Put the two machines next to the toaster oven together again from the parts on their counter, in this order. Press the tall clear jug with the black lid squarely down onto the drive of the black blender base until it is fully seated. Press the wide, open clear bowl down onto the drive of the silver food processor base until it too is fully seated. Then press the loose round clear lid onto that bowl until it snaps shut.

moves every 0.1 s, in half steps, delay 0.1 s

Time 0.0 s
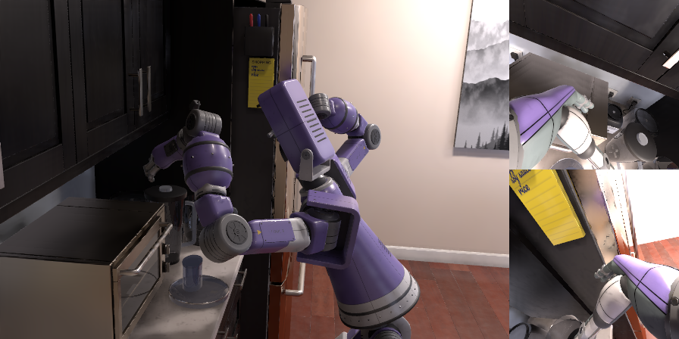C516 R521598729421560507519513597096t515488623i521606624m504606625r487607622e605601742 L446599619501562578594473520096t515512623i521394624m504394625r487393622e488621541

hold
R500494500 L502494501
R503482499e519480484 L503480499e495490509
R504466500499500502500e533462476 L504462500501500503500e494478515
R506452500501500503500e536446473 L506446500e496464516
R504446500501500503500e531438475 L504442500499500502500e501456515
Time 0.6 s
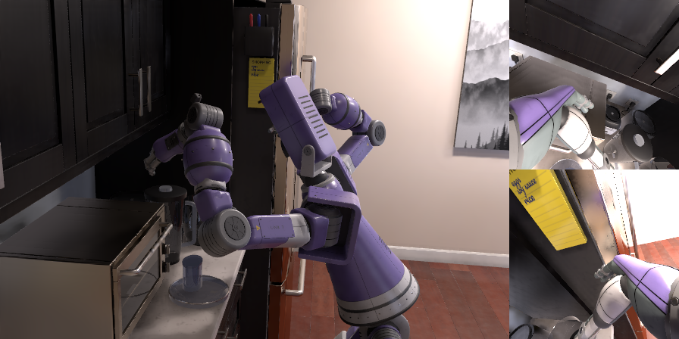C516 R522593729420560507519514597096t515488623i521606624m504606625r487607622e608597739 L447593619500562579594474520096t515512623i521394624m504394625r487393622e487619543

R504448500e527436478 L503446499e504454512
R503452499e523438483 L503450499e510456508
R503454499e523440485 L502452501499500502500e512456507
R503460499e519442488 L502460501e513462505
R502462501499500502500e521442491 L502462501e515464506
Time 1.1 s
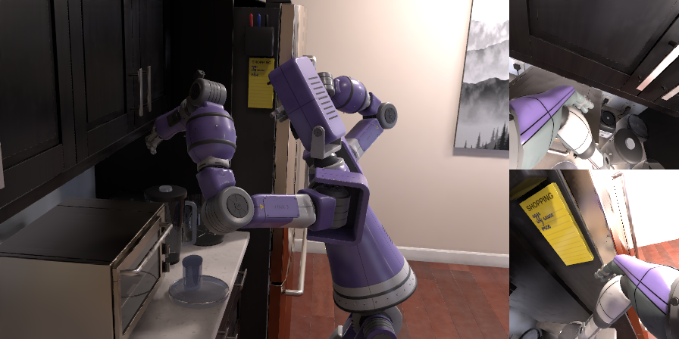C516 R523579729420559507519513597096t515488623i521606624m504606625r487607622e615581733 L448579618500562578595475520096t515512623i521394624m504394625r487393622e488606546

R500462500e521436489 L500460500e519462507
R500460500500500500500e520428486 L498462499e520462510
R496468500501500498500e516424485 L494474500501500498500e521470512
R491478501499500497500e511426487 L489486500501500496500e523478513
R487496501500500496500e501450492 L486506503500500496500e510496512
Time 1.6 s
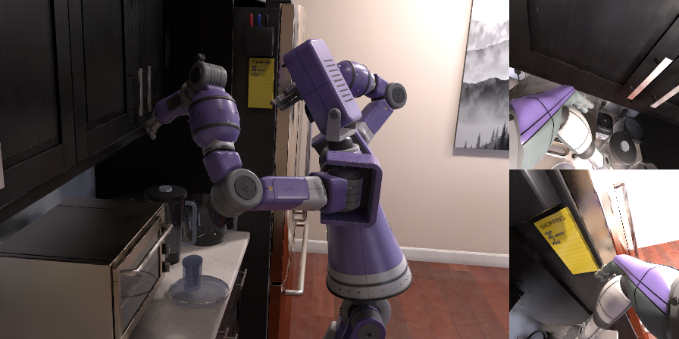C516 R523570729420559507519514597096t515488623i521606624m504606625r487607622e621563730 L448569618500562579595475519096t515512623i521394624m504394625r487393622e493596549

R489504502e495480496 Le499506508
L496510500499498497500
hold
hold
hold
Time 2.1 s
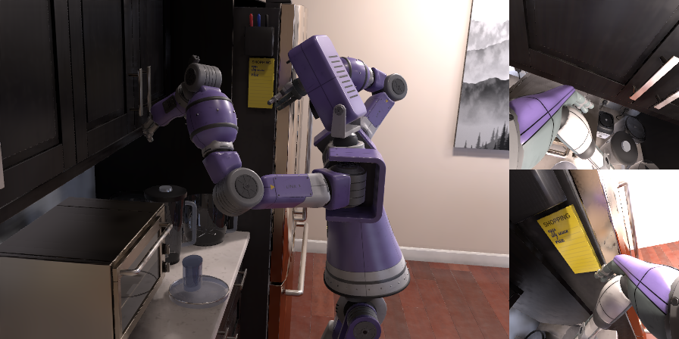C516 R521570729421561507519513597096t515488623i521606624m504606625r487607622e620556729 L446571619501562578594472520096t515512623i521394624m504394625r487393622e494596550

R499500497500498500500
R491504495501494498500
R483506487502490494500e482496513
R475510480504484491500e471494521 L502496501
R468516473504478489500e461494528
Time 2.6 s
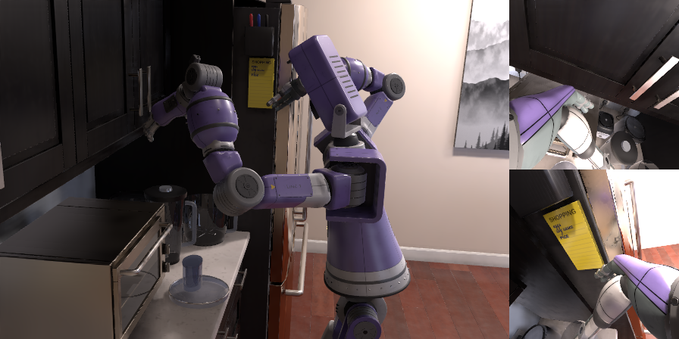C516 R518571727422563504515512598096t515488623i521606624m504606625r487607622e619556730 L446571619501562578594473520096t515512623i521394624m504394625r487393622e494596550

R457522467504472489500e452496535
R455528461503468486500e444500541
R453532454503464486500e436508544
R453534450501460487500e430516548
R453540448499458487500e424526553
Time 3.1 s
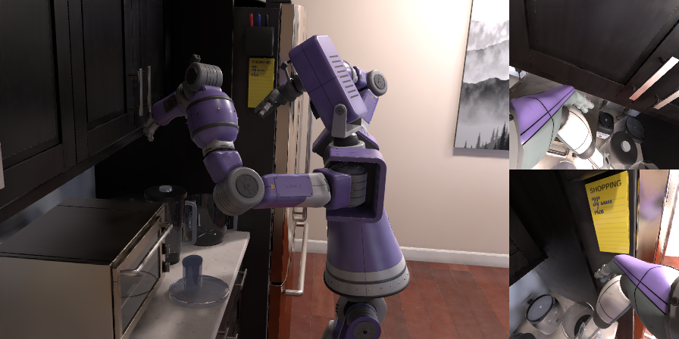C516 R507579716432572486488508599096t515488623i521606624m504606625r487607622e605555739 L446571619501562578594473520096t515512623i521394624m504394625r487393622e494596550

R459542450496458488500e427536551
R465544452493458489500e427550551
R468542454490458492500e431564553
R474540462487460495500e441574548
R479538471484464498500e454584542
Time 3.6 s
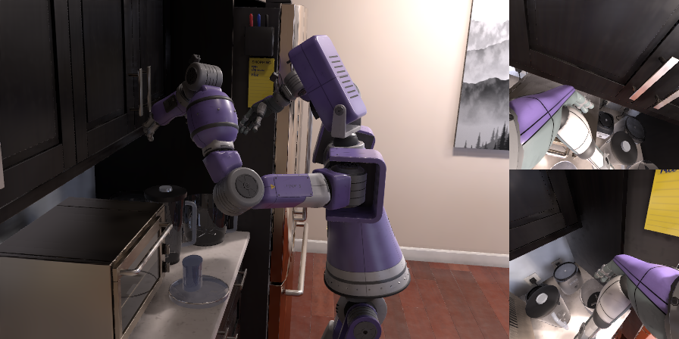C516 R498590702450577459453516587096t515488623i521606624m504606625r487607622e586565752 L446571619501562578594473520096t515512623i521394624m504394625r487393622e494596550

R484536481483470500500e467588537
R488536493482476502500e477592528
R492532505483482504500e493592523
R495534518486488503500e507588515
R499530525488492504500e518582509
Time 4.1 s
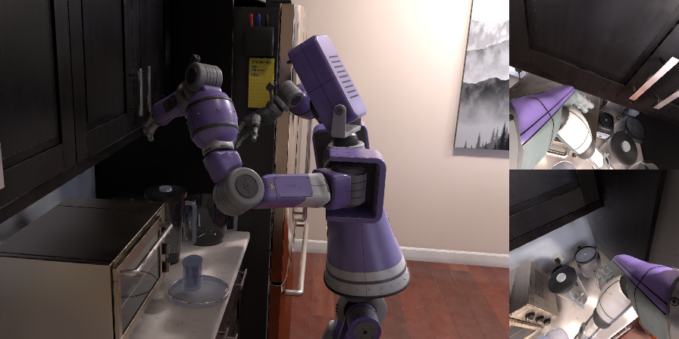C516 R495599699462568438434527570096t515488623i521606624m504606625r487607622e578588761 L446571619501562578594473520096t515512623i521394624m504394625r487393622e494596550

R502532533488496504500e525578503
R505530538490502505500e537566497 Le503498499
R508530541494506504500e543554495
R512532543497506501500e541546492
R512524541499508502500e542534490
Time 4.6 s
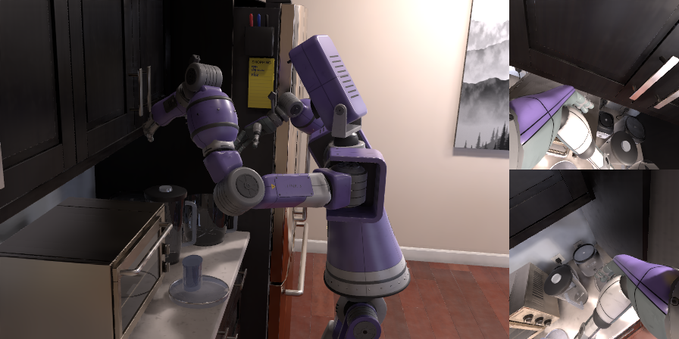C516 R496607708459561432433530568096t515488623i521606624m504606625r487607622e586607761 L446571619501562578594472520096t515512623i521394624m504394625r487393622e494596550

R514520537499508502500e540522490
R514518531500506500500e536518490
R510516525501506498500e524514494
R506508517502504501500e517508494
R505508510e511506498
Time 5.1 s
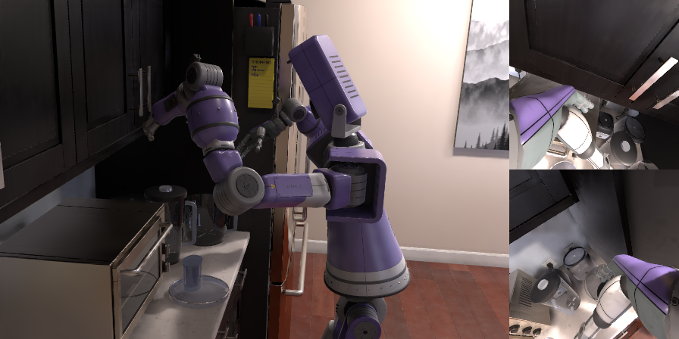C516 R499612717455561435437530572096t515488623i521606624m504606625r487607622e595614758 L447570619501562578594473520096t515512623i521394624m504394625r487393622e494596550

Re505500498
hold
hold
hold
hold
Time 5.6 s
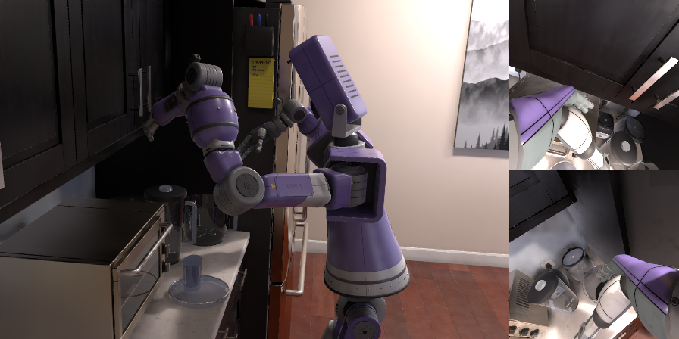C516 R499612718455561435437530572096t515488623i521606624m504606625r487607622e597614758 L446570619501562578594473520096t515512623i521394624m504394625r487393622e495596550

Rt500497499i500504498m500502499
Rt499489495i500513494m500508496r500505498
Rt499482490i500520488m500517490r500513492
Rt502480485i500521485m500518487r500516489
Rt502485488i500515488m500512490r500516488
Rt500492492i500510490m500509491
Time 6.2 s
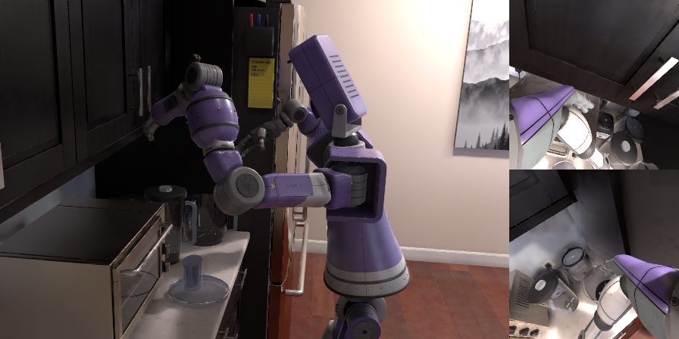C516 R499612718455561435437530572096t515468612i521625614m504623614r487620613e597614758 L446570619501562578594473520096t515512623i521394624m504394625r487393622e495596550

Ri500503495r500508493
Rm500504497r500505496
R497506501499502502500
R483532506496502509500
R467564513493502519500
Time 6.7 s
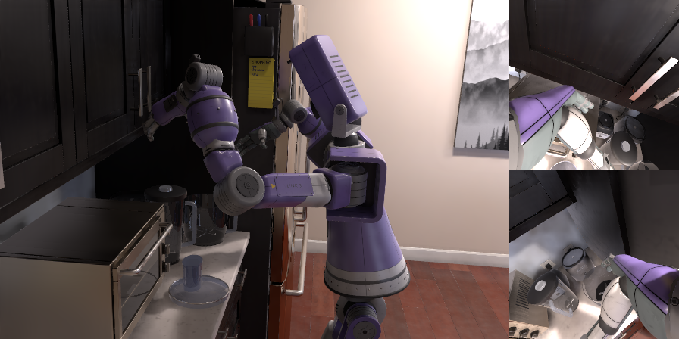C516 R498613718453560435437529572096t515463606i521630607m504630608r487631605e597614758 L446570619501562578594473520096t515512623i521394624m504394625r487393622e495596550

R460586515490504526500
R457598512490508532500
R453602506488512536500
R448596495491512535500
R442572478493514529500e467572485
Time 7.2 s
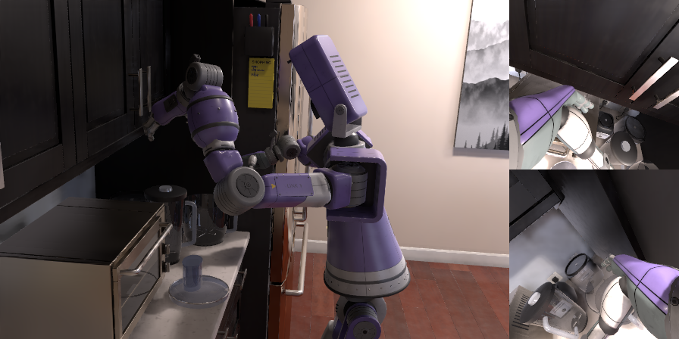C516 R486636720436540434435519574096t515463606i521630607m504630608r487631605e605624752 L447570619501562578594473520096t515512623i521394624m504394625r487393622e495596550

R436546465495516524500e443596476
R431526450499518519500e424618458
R427510432502520511500
R429496417503524508500
R434494409505526504500
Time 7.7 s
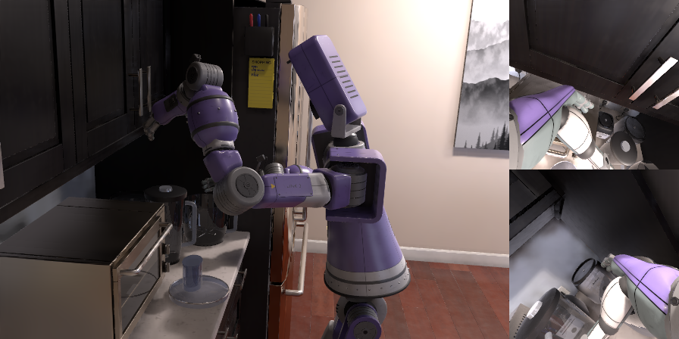C516 R468645708421527445445509583096t515463606i521630607m504630608r487631605e589650743 L447570619501562578594473520096t515512623i521394624m504394625r487393622e494596550

R442494405507528503500
R452498413507530503500e400570374
R459502433507528505500e425544392
R464504454507522505500
R471506474506516502500
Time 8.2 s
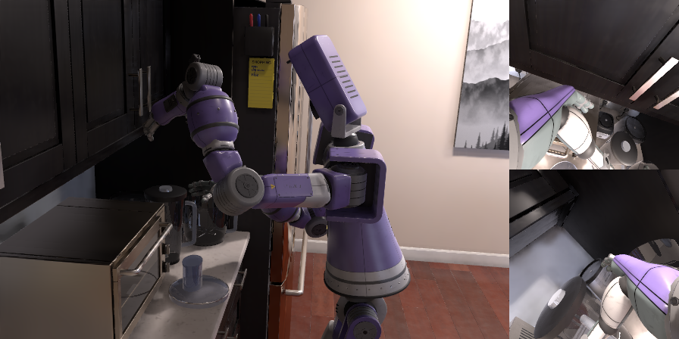C516 R454644688409526468467502594096t515463606i521630606m504630608r487631605e562673714 L446570619501562578594473520096t515512623i521394624m504394625r487393622e494596550

R485502490
R496500499500502500500
hold
hold
R478506496
R458510493500498500500
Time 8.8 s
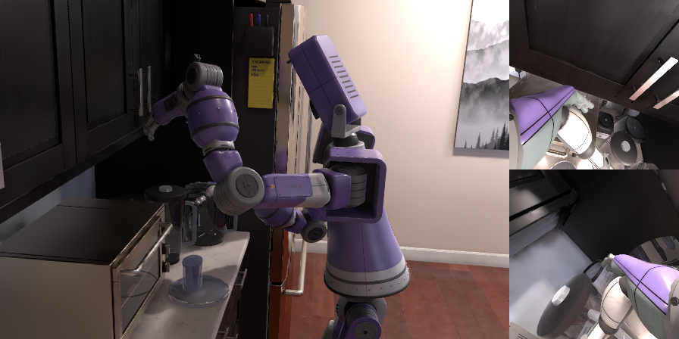C516 R451645686407526473472500596096t515463606i521630606m504630608r487631605e557674706 L447570619501562578594473520096t515512623i521394624m504394625r487393622e494596550

R449512489
R453510489500498500500e469492492
R464508488e474492495
R473506492
R487504495
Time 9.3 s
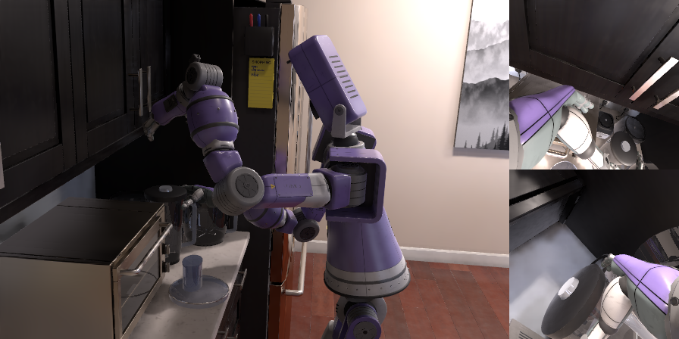C516 R440647683408526472471500596096t515463606i521630606m504630608r487631605e549673703 L447570619501562578594473520096t515512623i521394624m504394625r487393622e494596550

hold
R500500500
hold
Rt500503502i500497503m500497502r500496503
Rt500505505i500495505m500495505r500494505
hold
